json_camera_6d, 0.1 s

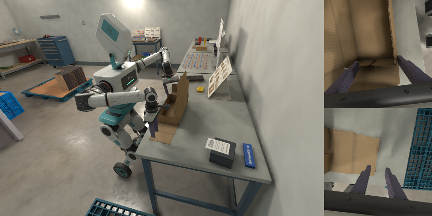R -43 147 880, 6 82 57, -34 55 -76, 40. L 109 -104 1245, 27 89 35, -88 9 46, 109. Base. Camera 699, -6 -82 -57
{"right": {"position": [-0.043, 0.147, 0.880], "rotation": [0.940, 0.149, -0.308, -0.337, 0.552, -0.763], "gripper": 0.040}, "left": {"position": [0.109, -0.104, 1.245], "rotation": [-0.382, 0.439, -0.813, -0.883, 0.086, 0.462], "gripper": 0.109}, "base": [0.000, 0.000, 0.000]}

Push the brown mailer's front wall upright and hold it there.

{"right": {"position": [-0.039, 0.179, 0.892], "rotation": [0.937, 0.148, -0.316, -0.343, 0.550, -0.761], "gripper": 0.001}, "left": {"position": [0.105, -0.088, 1.262], "rotation": [-0.360, 0.447, -0.819, -0.923, -0.044, 0.381], "gripper": 0.103}, "base": [0.000, 0.000, 0.000]}
